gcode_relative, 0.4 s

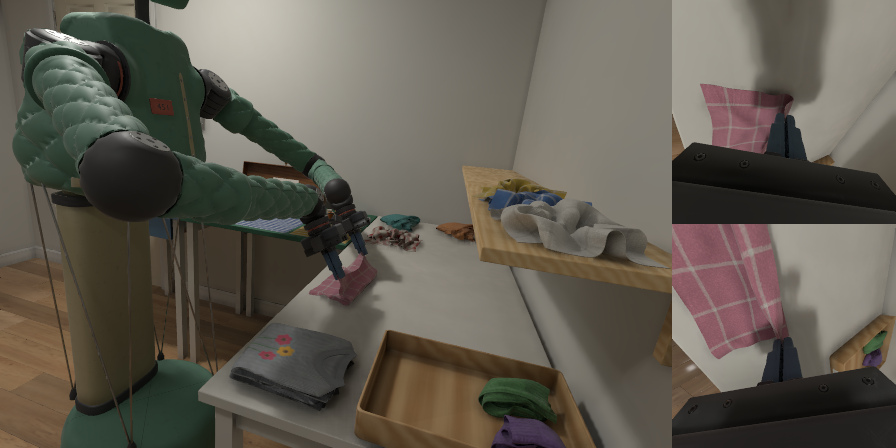R 689 -18 854, 53 -9 -85, 85 -4 53, 2. L 697 199 850, 53 -15 -84, 85 4 53, 2. Base. Camera 931 -849 1213, -29 92 -25, 94 32 8

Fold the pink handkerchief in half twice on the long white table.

T1 G91 G1 X-25.7 Y3.3 Z-20.8 A-0.9 B-6.1 C1.1 S0.0
T2 G91 G1 X-24.5 Y3.7 Z-19.2 A-1.9 B-6.2 C0.3 S0.0
